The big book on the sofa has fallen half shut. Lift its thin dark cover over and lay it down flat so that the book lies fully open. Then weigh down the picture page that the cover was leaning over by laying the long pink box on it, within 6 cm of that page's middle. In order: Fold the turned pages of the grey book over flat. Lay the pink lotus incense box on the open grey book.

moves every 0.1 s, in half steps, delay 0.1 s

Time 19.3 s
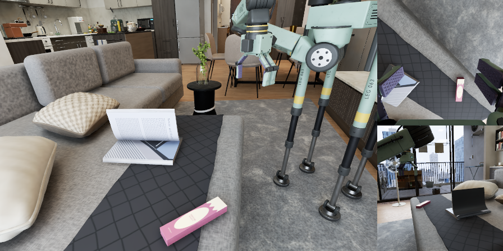C526 R553546421500600500551500414120e564503509

hold
R491506504499502504500
R476518510498506509500
R459532519498512515500
R445542526497516519500
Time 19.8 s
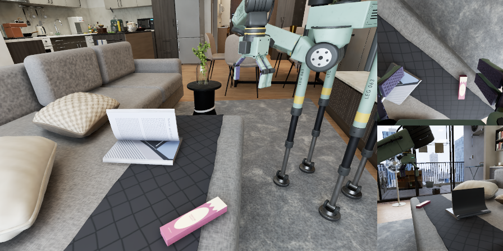C526 R548549423494600499547502412120e566505511

R434548533496520524500
R426550535495522528490
R423552538495522530500
R421554539495522530473
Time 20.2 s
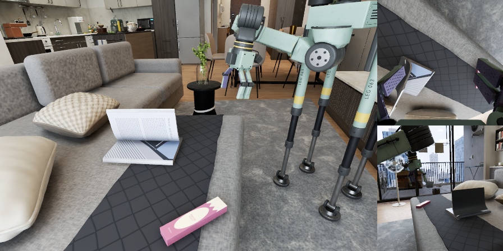C526 R533560430476597498532506405111e570510518

R423554538495522530500
R423554538493522531464
R421556539493522531500
R421556537495522530467
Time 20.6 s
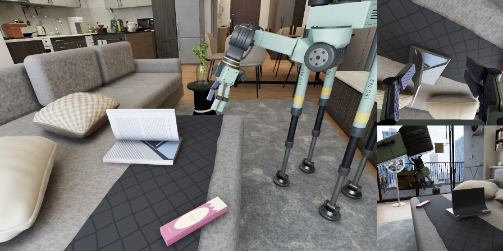C526 R517572438456590500515507401080e573516523

R423558536495522530500
R426556533495522530484
R429554528495522530500
R436552523494520526500
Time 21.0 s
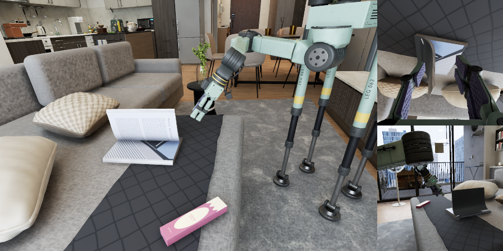C526 R501584445439579506497506400055e572524524

R448544515495514522500
R464532511498510517500e489540497
R479520505499506511500
R490508501499504504500
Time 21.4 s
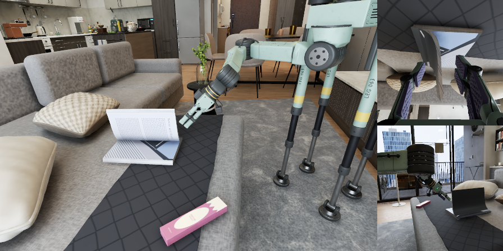C526 R493590447431572509489503401055e571531524

hold
hold
hold
hold
R486518503
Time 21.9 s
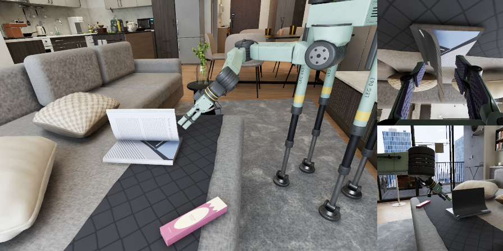C526 R493591447431571510488502401055e570532523

R470534505502500500480
R463542507e489528488
R464538505500500500466
R467536506
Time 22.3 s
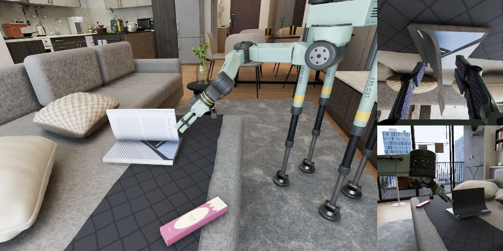C526 R487598448431571511488503401055e568537521

R471526507498502500462
R480510520490510502500
R490494527483516504478
R499480537478522504500
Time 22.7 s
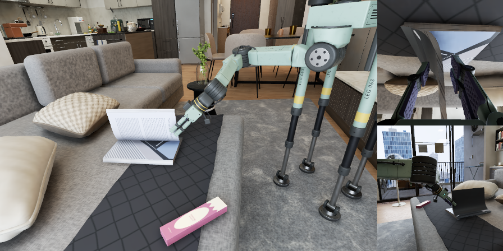C526 R481602451431571511483498401031e569540522

R503476545474526504500
R505478550472530505504
R505482552472530505510
R506488554472530503500
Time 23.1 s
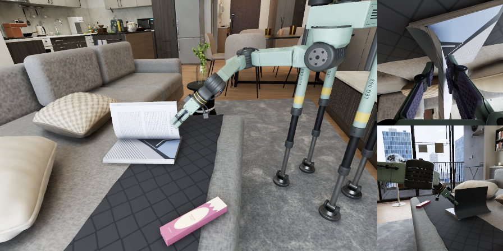C526 R482598459431571510468482407025e575543527

R506492554472528503505e546534527
R505498552474528504500
R505502552474528504506
R505508552474528504500
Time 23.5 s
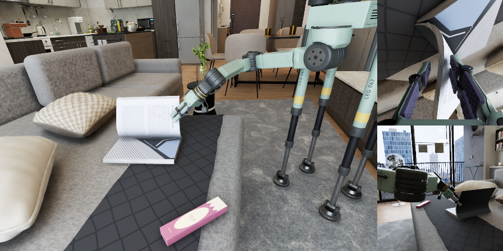C526 R483596471431571511449462423036e586551533

R503512553472528505507
R502516549472528505500
R504520548472528505506
R504524547474528504500
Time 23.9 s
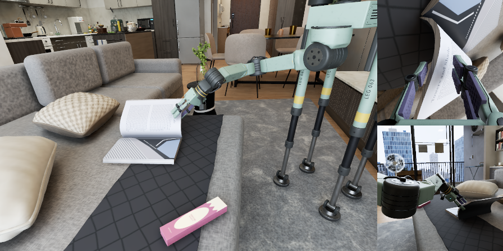C526 R484598482431571510436446445047e595559536

R503528545474528504506
R503532543472528505500
R504534540472528505504
R503534534476526504500
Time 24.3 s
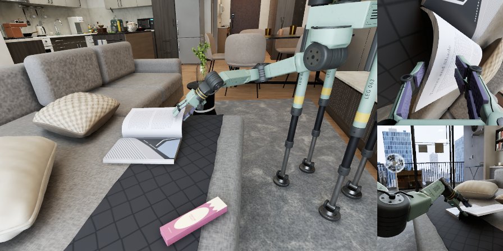C526 R485604491431571510430437467055e601567536

R504536530478524504500
R502532522480520503500
R503526518484516502500
R507518511490512501500e514528488
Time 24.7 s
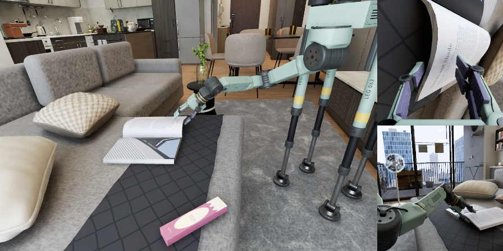C526 R485612497431571510428431493058e608577533

R514510505494508501500
R518500499
R522498496
R514498497
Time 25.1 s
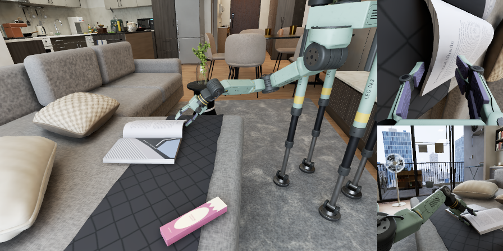C526 R488614498431571511428430499058e611580532

R506500499
hold
hold
R512488482500502498500
R523478461497506495500
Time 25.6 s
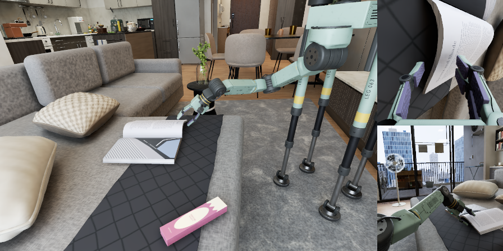C526 R490613498431571511428430499058e612580532

R528476431496512491500
R528480408493518487500
R525484395492522484500
R523488389491522482500
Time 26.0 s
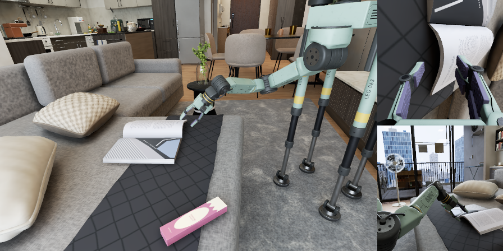C526 R495609485436575513425435507058e605581530

R520492383489522482500e394478455
R518492384489524482504e387446463
R516494386491524482500e384426457
R516496386492522484507e390422448
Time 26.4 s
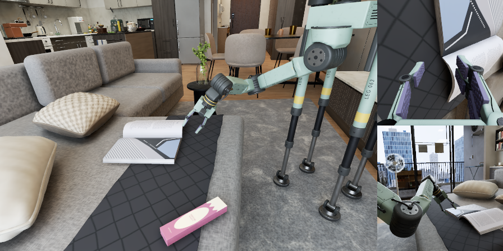C526 R500607461449584517420446525058e584576521

R516496384490522484500e397424436
R515498383489522482504e405426425
R514498385489522482500e415424417
R513498387489522482505e428434413
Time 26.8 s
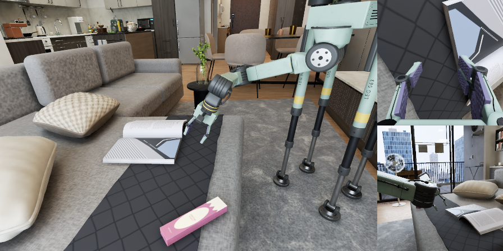C526 R503606437462591519419458541068e562560508

R513498387489522482500e443462405
R513500383489522482504e450466399
R512502384488522485500e460478399
R510500384488522485500e470496400
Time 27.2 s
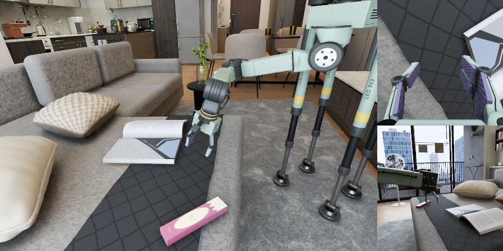C526 R506606413478596518423472557075e548549487

R512502384487522483500e480512396
R512504384490522484500e487514394
R510504384490522484500
R511506388490522484503
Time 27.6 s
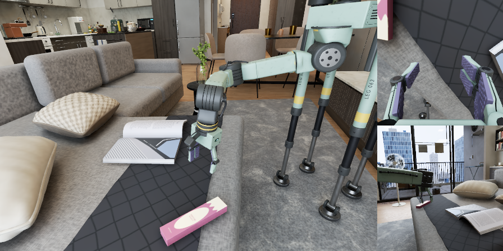C526 R509606385494599513432487572076e543550459

R511508388490522484500
R509510397490520486500
R506512418491516490500
R503514439492512494500
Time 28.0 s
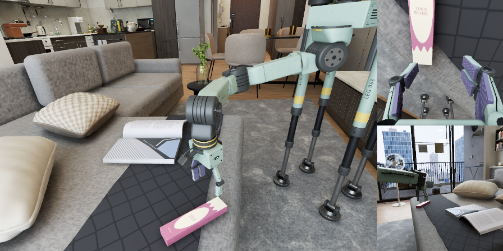C526 R511608363508599506443499582079e545550438

R500510469495506497500
hold
hold
hold
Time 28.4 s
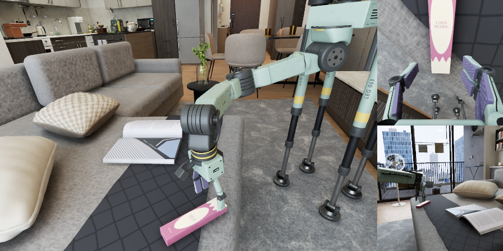C526 R511610357511599504447503585079e546551435

R498500500
R498504500
R498518499502502501500
R498534500503502503488
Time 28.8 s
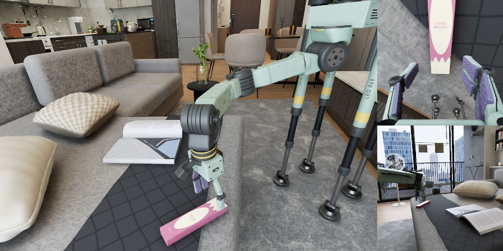C526 R511610357510599503447503585079e547551434

R498544500503500503500
R498546500502500501485
R500540498
R500528498
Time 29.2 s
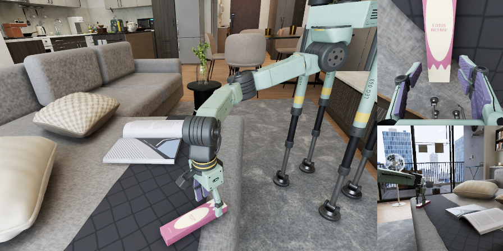C526 R511618357509599506447500585063e547554433

R500514500
hold
hold
R500498500500500500460
